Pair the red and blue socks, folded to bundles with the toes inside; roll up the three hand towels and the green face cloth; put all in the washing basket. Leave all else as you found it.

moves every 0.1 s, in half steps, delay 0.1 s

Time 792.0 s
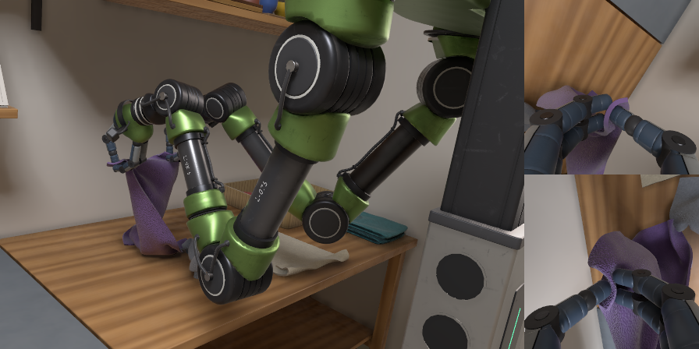C513 R450562546462586534563551441001t500491642i512509645m488508644e547578503 L427562506464586536415454527000t500506642i512492644m488489646e500586437

R503442544509506515500 L483442556507506519500
R502442546509506515500 L482442555507506519500
R503442544511506516500 L485442554507506519500
R501442543509506515500 L483442553508504517500
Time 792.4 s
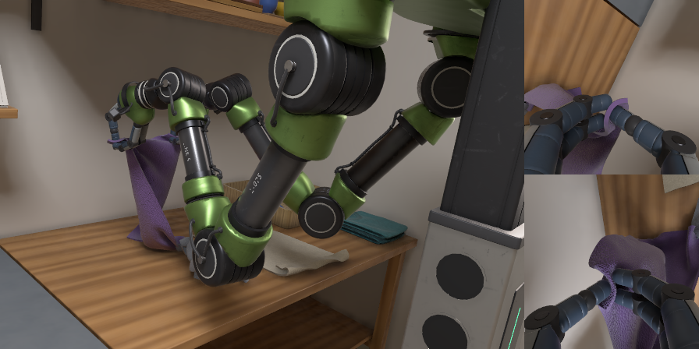C513 R450553553457581539557558442001t500491643i512509645m488508644e545577506 L424553515458582540421445528000t500506642i512492644m488489646e496583444

R498444541509506515500 L482444550509504515500
R494446539507504511500 L480444546509502513500
R492446535507504511500 L479446544507502511500
R492446535507504511500 L478446543507502511500
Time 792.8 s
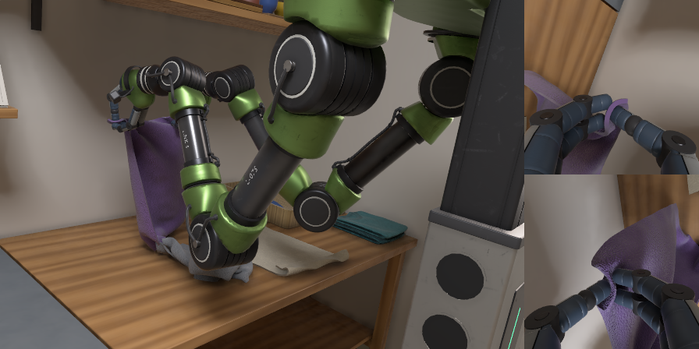C513 R449542561451575545549566443001t500491643i512509645m488508644e543574509 L420542525451575545427437527000t500506642i512492644m488489646e493579451

R490446534507504511500 L478446543508502510500
R491448532505502510500 L480448539508502510500
R496464521 L487462527
R500480512502500504500
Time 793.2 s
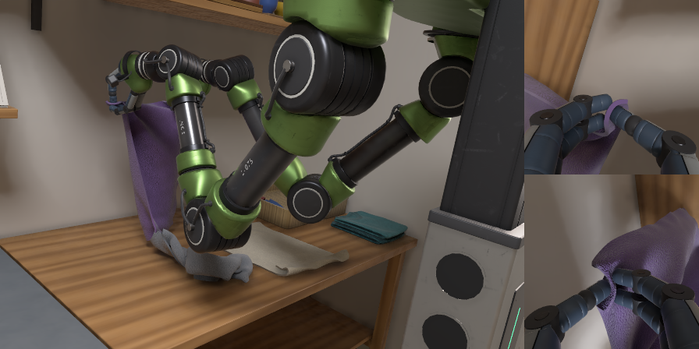C513 R447533567447570548544571445000t500491643i512509645m488508644e539571512 L416533532448570548431432525000t500506642i512492644m488489646e489574457

hold
hold
hold
hold
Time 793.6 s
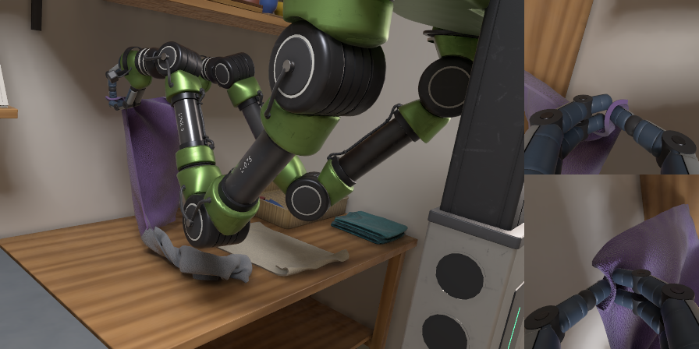C513 R446532568447569548543572445000t500491643i512509645m488508644e538570513 L415532534447570549432431525000t500506642i512492644m488489646e488572458

hold
hold
hold
hold
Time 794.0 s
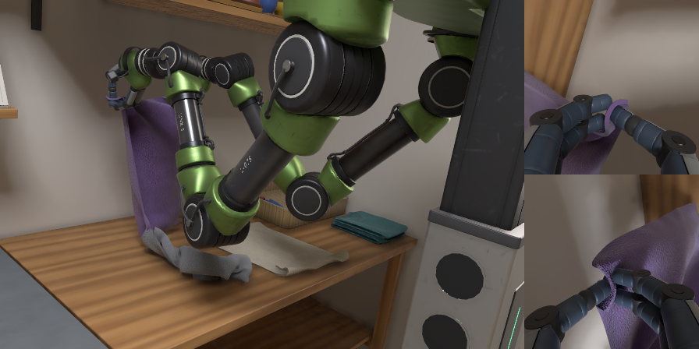C513 R446532568446569548543572445000t500491643i512509645m488508644e538570513 L415532534447570549432431525000t500506642i512492644m488489646e488572458

hold
hold
hold
L501498498
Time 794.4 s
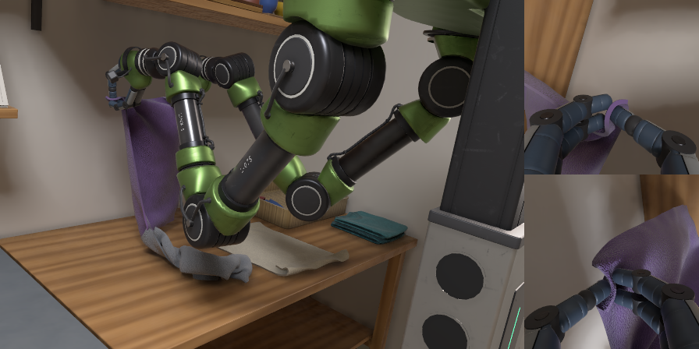C513 R446532568446569548543572445000t500491643i512509645m488508644e538570513 L415532534447569549432431525000t500506642i512492644m488489646e488572458

hold
hold
hold
hold
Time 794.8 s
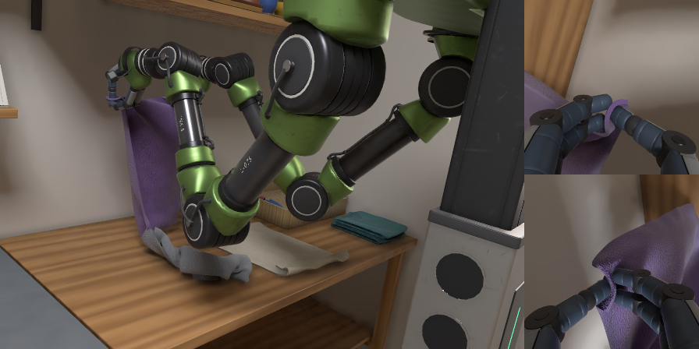C513 R446532568446569548543572445000t500491643i512509645m488508644e538570513 L415532534447570549432431525000t500506642i512492644m488489646e488572458

hold
hold
hold
hold
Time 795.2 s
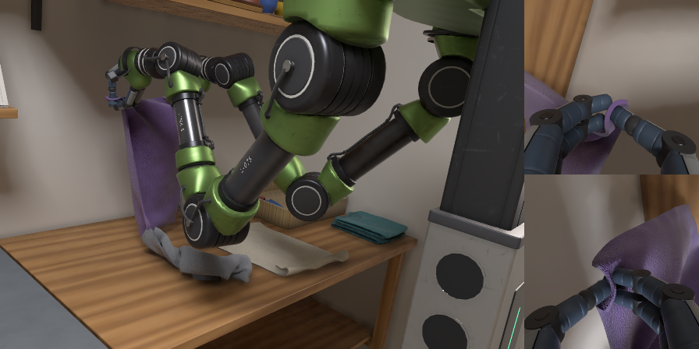C513 R446532568446569548543572445000t500491643i512509645m488508644e538570513 L415532534447570549432431525000t500506642i512492644m488489646e488572458

hold
hold
hold
hold
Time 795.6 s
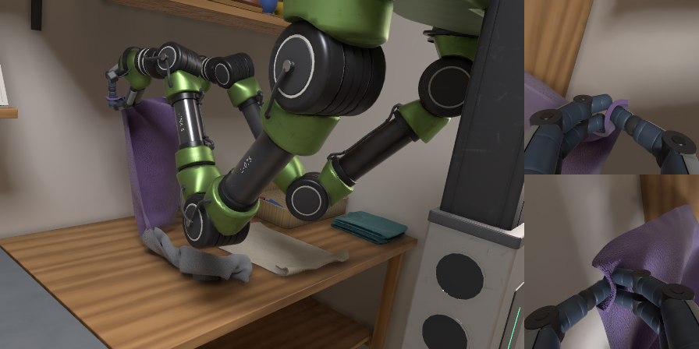C513 R446532568446569548543572445000t500491643i512509645m488508644e538570513 L415532534447570549432431525000t500506642i512492644m488489646e488572458

B500497500
B500489500
B500477500
B500466501
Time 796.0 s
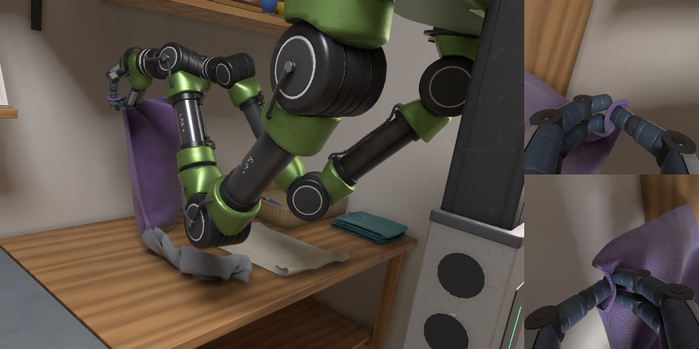C513 R447532569447569549544572446000t500491643i512509645m488508644e540570514 L415532534447570549432431525000t500506642i512492644m488489646e490572460

B500456501
L508496505499498502500 B500448500
L504498500 B500442500
B500438500
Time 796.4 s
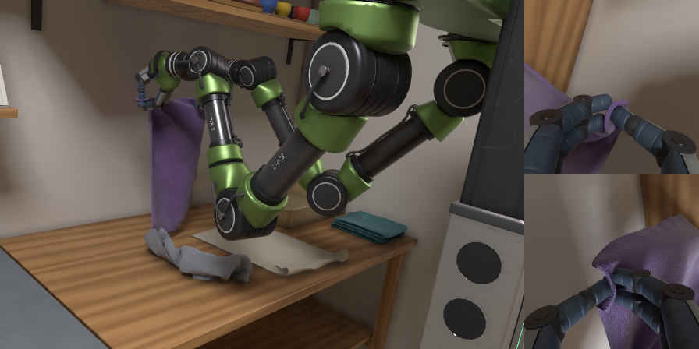C513 R460532583446569548543572445000t500491643i512509645m488508644e552570528 L428532548447569549432431525000t500506642i512492644m488489646e502572473

B500435500
B501435500
B501437501
B500440501
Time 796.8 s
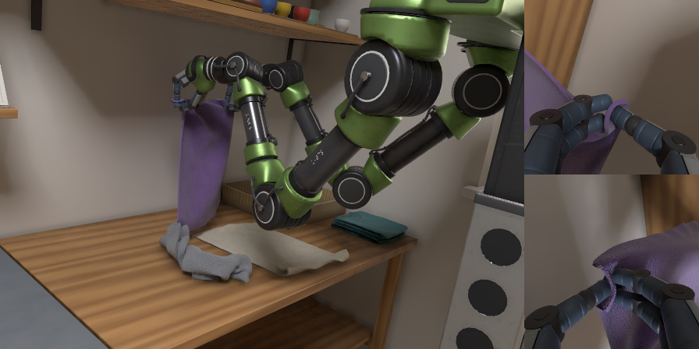C513 R481532607446569548543572445001t500491643i512509645m488508644e571570549 L450532572446569548432431524000t500506642i512492644m488489646e521572494

B500446500
B500454500
B500463500
B500472500
